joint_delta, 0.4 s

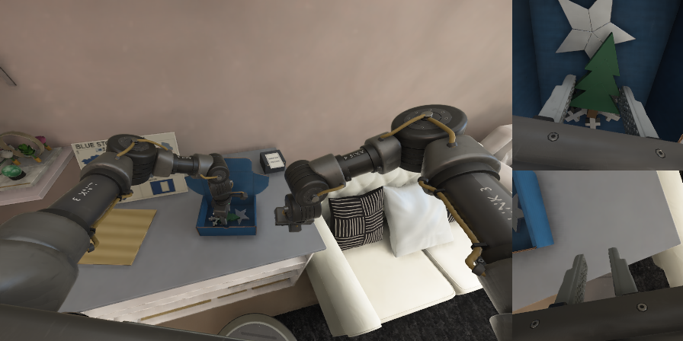R joints 93 7 -117 116 -67 -26 9, 453 -59 162, 31 4 -95, 14 -99 1, 28. L joints 78 18 -116 79 -59 -5 -118, 526 195 33, 0 0 -100, -100 -1 0, 53. Torso joints 853. Base. Head 6 45. Camera 123 24 742, 70 7 -71, 11 -99 1

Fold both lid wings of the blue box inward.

R495530497497517497465500 L495472497465496509495511 B500500499
